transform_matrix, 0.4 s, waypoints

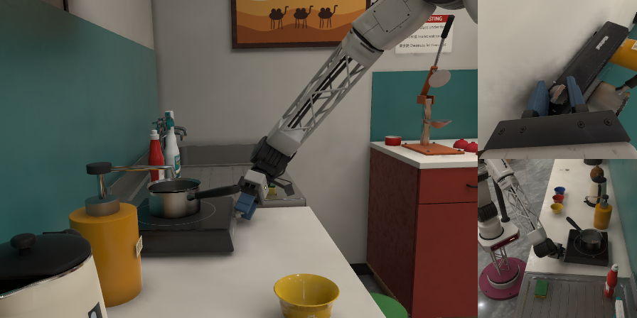R 769 172 39, -7 71 -70, -37 63 68, 33. Camera 44 965 392, 67 -72 -19, -73 -68 -3
matrix: -0.925 -0.374 -0.067 0.769 -0.307 0.631 0.713 0.172 -0.224 0.680 -0.698 0.039; gripper: 0.033

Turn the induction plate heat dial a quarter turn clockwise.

matrix: -0.932 -0.357 -0.066 0.771 -0.291 0.628 0.722 0.172 -0.216 0.692 -0.689 0.038; gripper: 0.047
